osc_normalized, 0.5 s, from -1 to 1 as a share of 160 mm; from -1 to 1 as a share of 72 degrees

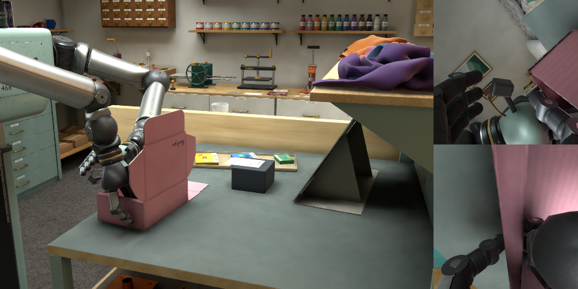R 609 -134 884, 31 0 -95, 1 100 0, 4, tips 0 -6 143, 23 15 145, 0 15 146, -23 15 146. L 503 -114 973, 13 -98 -13, 71 18 -68, 57, tips 0 38 145, 23 -36 146, 0 -36 147, -23 -36 146. Base. Camera 1223 -974 1352, -40 88 -26, 91 41 0

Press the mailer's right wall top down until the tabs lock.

[-0.002, -0.001, 0.001, 0.000, 0.000, 0.000, 1.00, 0.000, 0.000, 0.000, 0.000, 0.000, 0.000, 0.000, 0.000, 0.000, 0.000, 0.000, 0.000, 0.002, -0.120, -0.040, -0.002, 0.000, -0.003, 0.09, 0.000, 0.000, 0.000, 0.000, 0.000, 0.000, 0.000, 0.000, 0.000, 0.000, 0.000, 0.000, 0.000, 0.000, 0.000]
